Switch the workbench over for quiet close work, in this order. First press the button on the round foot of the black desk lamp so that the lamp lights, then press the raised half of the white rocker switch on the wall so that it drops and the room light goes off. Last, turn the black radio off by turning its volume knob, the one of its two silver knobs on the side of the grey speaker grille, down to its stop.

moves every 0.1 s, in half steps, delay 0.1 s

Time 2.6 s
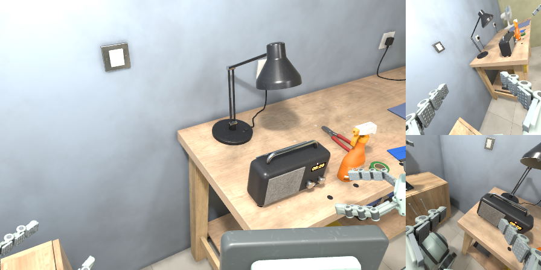C537 R584635371424544547554504584116e668681367 L440630332535522591588526460116e436671213

hold
R500494500 L500494500
R500480500e500480498 L500480500e500482500
R500464500e500464500 L500466500e500464500
R500456500e500456498 L500456500e500456500
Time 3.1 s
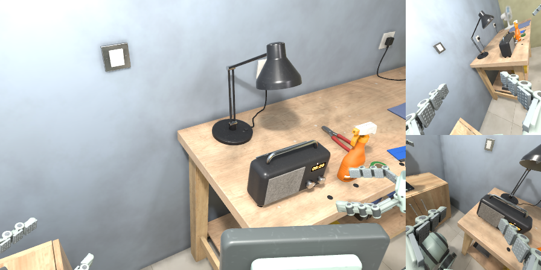C537 R584632371424545547554504584116e669679366 L440627332535522591588526460116e435669214

R500456500e502456496 L500456500e498458502
R500462500e498462502 L500462500e500460500
R500476500e495476512 L500476500e504470496
hold
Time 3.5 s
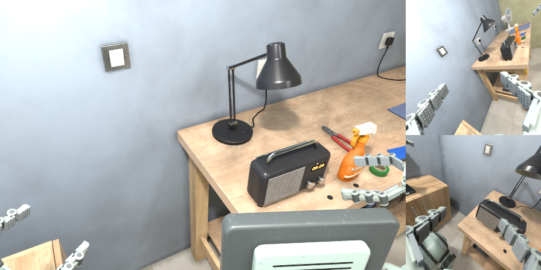C537 R584623371424545547554504584116e669669366 L440618332535522591588526460116e435660214

hold
hold
hold
hold
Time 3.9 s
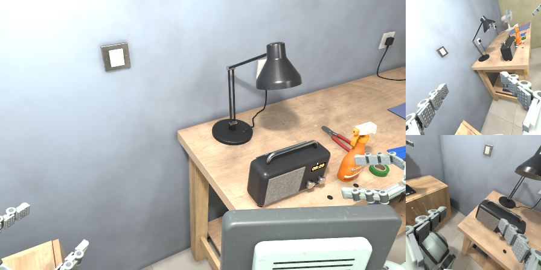C537 R584623371424544547554504584116e668668367 L440618332535522591588526460116e436658213

R501500516498502498460
R501500536496504498460
R501502562492508497460
R502504584490512495500
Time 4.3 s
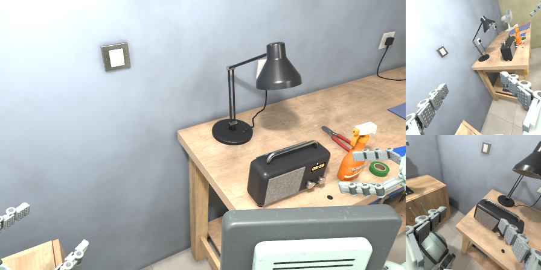C537 R584623377425546548556505583116e668668367 L440618332535522591588526460116e436658213

R503506596488512495500
R503506600488514497460
R504510602490514497460
R506510602490514497460
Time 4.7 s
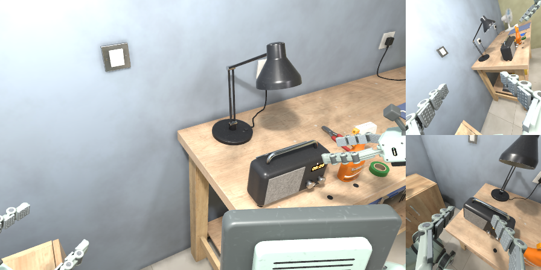C537 R585624398432554549563511577082e669666366 L440618333535522591588526460116e436658213

R506512602490512497460
R505516600492512497460
R505518600492512499460
R505520600492512499460
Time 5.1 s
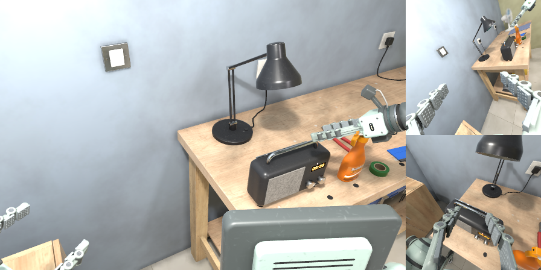C537 R586628420437560549570515570056e670658361 L440618332535522591588526460116e436658213

R503524600494512498460
R501526598494512498464
R501530596494512498500
R501534594496510498500
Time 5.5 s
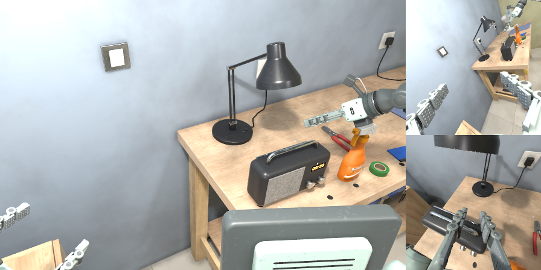C537 R586634442442565550575518563027e668645359 L440618332535522591588526460116e436658213

R499538594496510498500
R497542592496510498500
R491544589498508500500
R488548587498508500500
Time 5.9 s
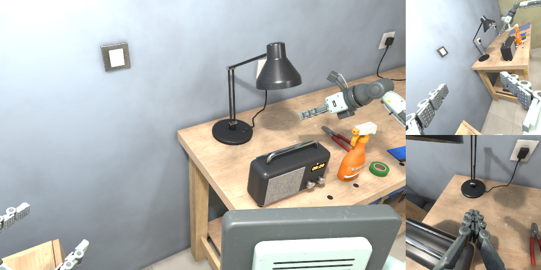C537 R586643462447568550580520557000e661635364 L440618332535522591588526460116e436658213

R482556584500508498500
R474558578502508496500
R467562571502506494500
R459564565501506492500e449490548
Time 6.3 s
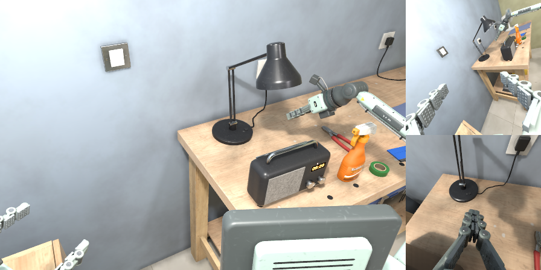C537 R582655480452570552583518553000e652629373 L440618332535522591588526460116e436658213

R448564558503506492500e445488546
R439562549503504490500e437482543
R431558539503504486500e427478542
R426554532503504484500
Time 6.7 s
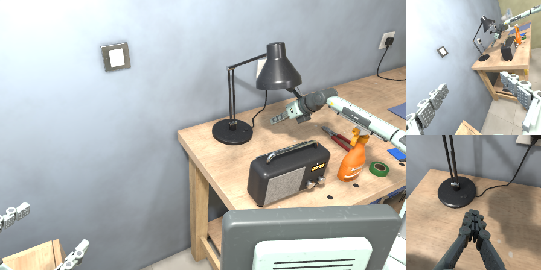C537 R570669491459574554586511550000e639626383 L440618332535522591588526460116e436658213

R431542521501504486500
R443530514501502488500
R459518509501502492500
R474512504502500496500e477500512
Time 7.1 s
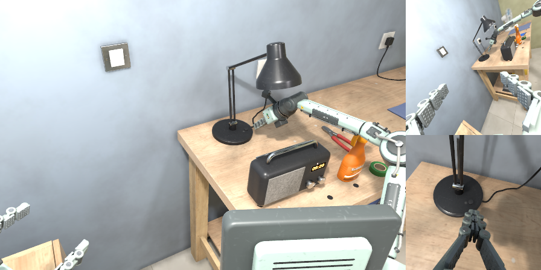C537 R557678496468577555587502549000e623622390 L440618332535522591588526460116e436658213

R488506503500500498500e494506506
L502498500
hold
hold
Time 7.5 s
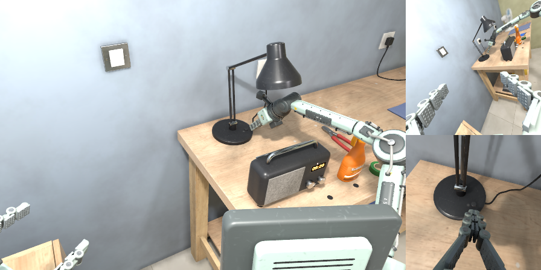C537 R554679497470578555588500548000e619622392 L440617332535522591588526460116e436658213

R496498504
R493500513
R488502523
R484504529
R482510527
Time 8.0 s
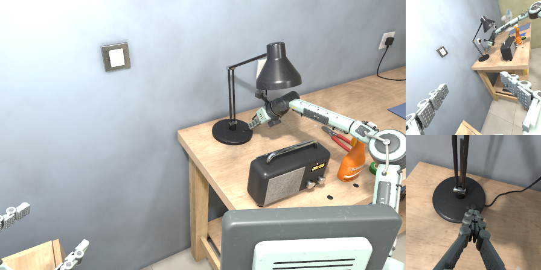C537 R553679499470578555588500548000e617624394 L440617332535522591588526460116e436658213

R486514525
R488516521
R493520513502500500500
R496518506
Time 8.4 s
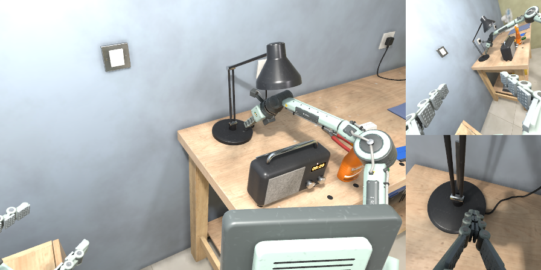C537 R549682505470578554588500548000e611627398 L440617332535522591588526460116e436658213

R500516502
R500512500
R500510500
hold
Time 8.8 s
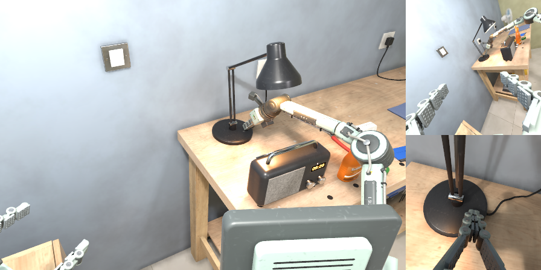C537 R549685506470578555588500548000e610628399 L440617332535522591588526460116e436658213

hold
R500500500
R502490498
R506480494
R509474485
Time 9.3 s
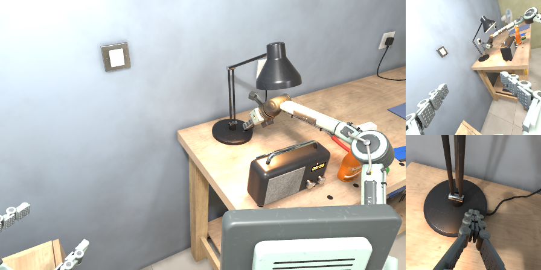C537 R549684505470578555588500548000e611628399 L440617333535522591588526460116e436658213

R512478475
R516482471e535490481
R516488475e535500487
R511494481e525502492
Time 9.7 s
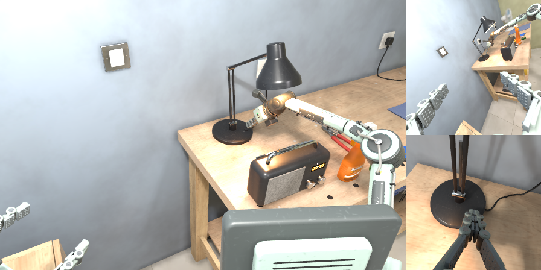C537 R552679501470578555588500548000e616625395 L440617332535522591588526460116e436658213

R503498490e514502497
hold
hold
hold
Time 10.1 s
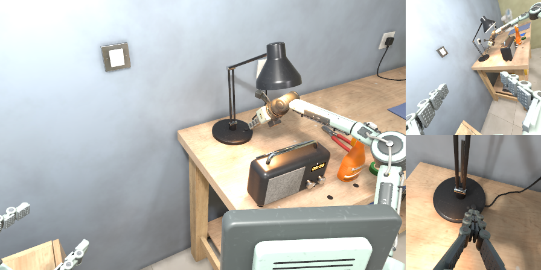C537 R553679498470578555588500548000e619625394 L440617332535522591588526460116e436658213

R512492493498502506540 L497504514506500498460
R527482484497504512540 L495508535512500495460
R544466471496504520540 L492514561521500492460
R555454456494506529540 L488518581529498490460
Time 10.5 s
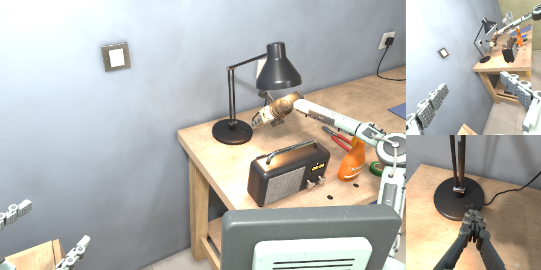C537 R556677497467577555588504547000e624625392 L439618336535518592588526461114e434659214

R558444448494508533540 L487516597533496489460
R556436444494508533540 L488514603533494488460
R550432440494508531500 L490512605531494488460
R543432435494508529500 L490506607529492488460
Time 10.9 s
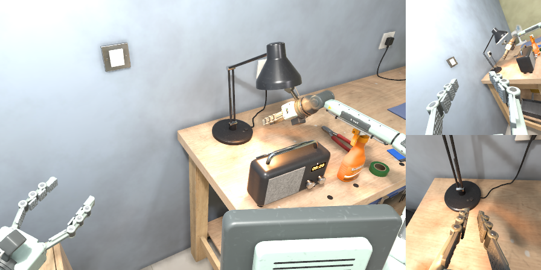C537 R568665486453569555587526542029e644629381 L437622356534493594591527469076e426665224

R537430433496506528500 L492502607525488488460
R533432431496506526500e561556457 L494500607523486488460
R531434426498506524500 L494496607519486489460
R528438422498508522500 L496492609515484487468
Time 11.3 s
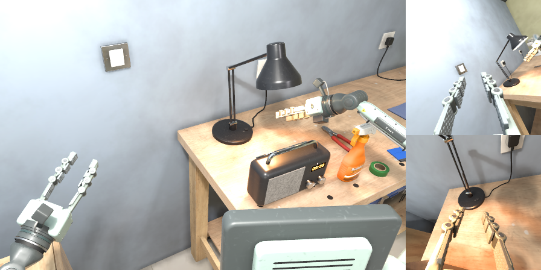C537 R577649471442559556581545536044e659639370 L435622380526472592595524480032e414671244

R528442418498508522500 L500484606513484489500
R528448414499506520500 L502482604509482489500e484488611
R526456412499506518500 L502482606505480490500e492478609
R525462408499506518500 L504480606501480490500
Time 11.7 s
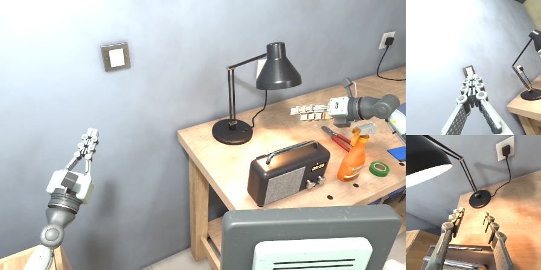C537 R583636453436548560575558532044e668658366 L435619403513461591598517493000e408671269

R529472406499506518500e479606536 L506476604499478490500
R531480403501506518500e474590530 L506474604497478490500
R531490405501506516500 L508470604493478490500
R531496409501504514500 L508470604491476489500
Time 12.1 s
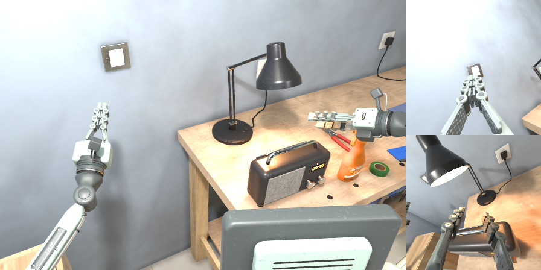C537 R589630432433538564567568529044e664682373 L436615426496461592599510508000e410663294

R530504422501504512500 L512468601491474489500
R525508436501502510500 L511468599489476489500
R517506457500502506500 L511466597487476489500
R510504473 L511466593485476491500
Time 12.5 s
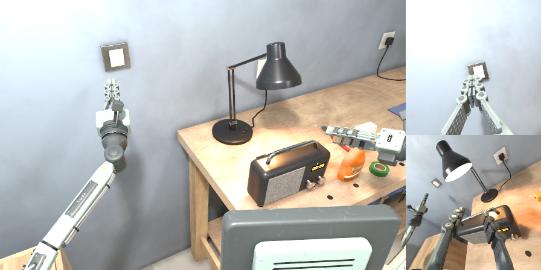C537 R595630415432529567560574529044e658694377 L438608449477468592597503525000e421651317

R505504488498500500500 L512470581487478491500
L509476564489482493500
L505482544492488495500
L504488526496492496500
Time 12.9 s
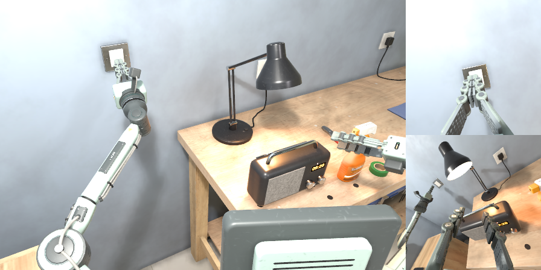C537 R597631411432528568560575528044e657696378 L441602467461479590592501540000e439640335

L501494512
hold
hold
hold
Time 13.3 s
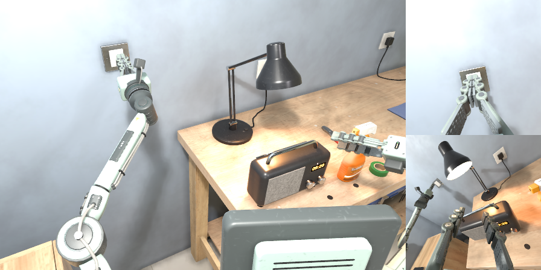C537 R597631411432529568560575528044e657696378 L441600471458481589590500543000e445638339

L496498506
L493498515
L490496523
L486494525
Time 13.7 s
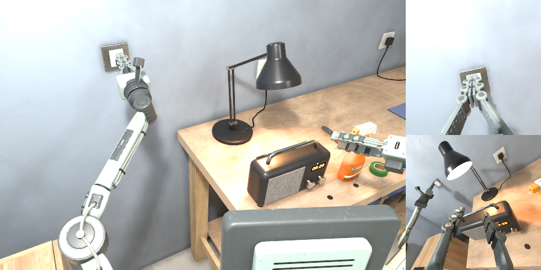C537 R597630411432529567560575528044e657696378 L440600472458481589590500543000e446638340

L486496527
L486498525
L490500521
L491500517
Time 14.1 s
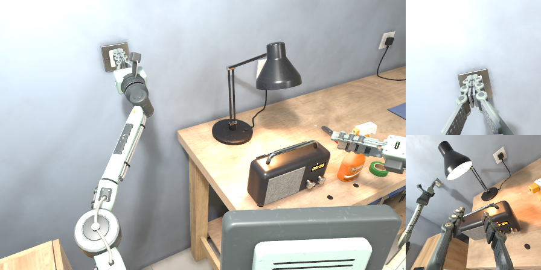C537 R597631411432529568560575528044e657696378 L437599478458481589590500543000e452639344

L493500513
L495500510
L496502506
hold
